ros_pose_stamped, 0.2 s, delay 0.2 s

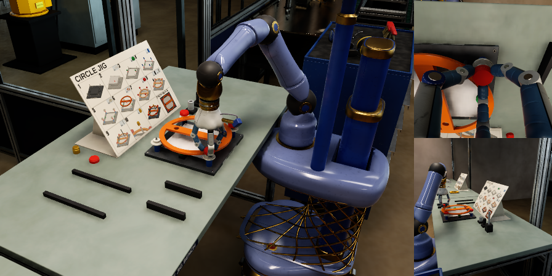R 244 433 77, 0 0 -100, 47 88 0, 28, tips 0 -23 146, 20 10 146, -19 11 145. Base. Camera -186 1346 747, 37 -77 -53, -90 -43 0
pose: {position: {x: 0.2442, y: 0.4327, z: 0.0767}, orientation: {x: 0.244, y: 0.970, z: 0.000, w: 0.001}}
gripper: {position: 0.0284}
thumb: {thumb_x: 0.0000, thumb_y: -0.0228, thumb_z: 0.1459}
index: {index_x: 0.0199, index_y: 0.0101, index_z: 0.1458}
middle: {middle_x: -0.0186, middle_y: 0.0107, middle_z: 0.1453}
base: {forward: 0.0000, left: 0.0000, turn_left: 0.000}

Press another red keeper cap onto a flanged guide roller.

pose: {position: {x: 0.2443, y: 0.4329, z: 0.0732}, orientation: {x: 0.244, y: 0.970, z: 0.000, w: 0.000}}
gripper: {position: 0.0135}
thumb: {thumb_x: 0.0000, thumb_y: -0.0128, thumb_z: 0.1419}
index: {index_x: 0.0078, index_y: 0.0041, index_z: 0.1398}
middle: {middle_x: -0.0080, middle_y: 0.0044, middle_z: 0.1403}
